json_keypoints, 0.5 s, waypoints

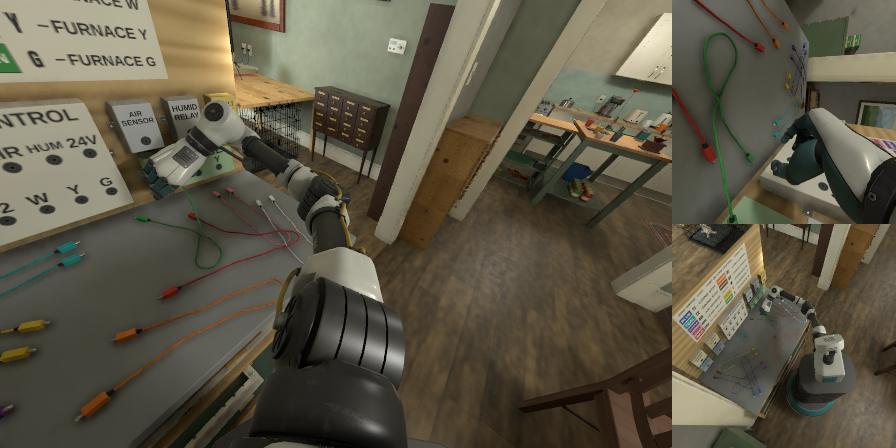R 498 -521 971, 69 -4 -73, 0 100 -6, 17, tips 15 24 124, 15 70 125, 6 43 74, -10 40 66, -22 39 60. Base. Head -83 39. Camera 74 -91 1327, 0 -77 -64, -98 -12 15
{"arm": {"points": [415.4, -516.3, 1057.8, 497.8, -539.7, 971.7, 497.7, -502.3, 969.5], "thumb": [14.9, 24.2, 124.2], "index": [14.8, 69.9, 125.4], "middle": [6.2, 43.5, 74.2], "ring": [-9.7, 39.8, 65.8], "little": [-21.7, 38.7, 59.7]}, "base": [0.0, 0.0, 0.000], "head": [-1.452, 0.682]}

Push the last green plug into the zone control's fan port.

{"arm": {"points": [472.4, -514.5, 994.1, 553.5, -536.5, 906.5, 555.1, -499.4, 906.5], "thumb": [14.8, 24.4, 124.2], "index": [14.4, 69.8, 125.6], "middle": [6.1, 43.7, 74.5], "ring": [-9.8, 40.5, 64.9], "little": [-21.5, 38.7, 59.7]}, "base": [-0.1, 0.1, 0.000]}
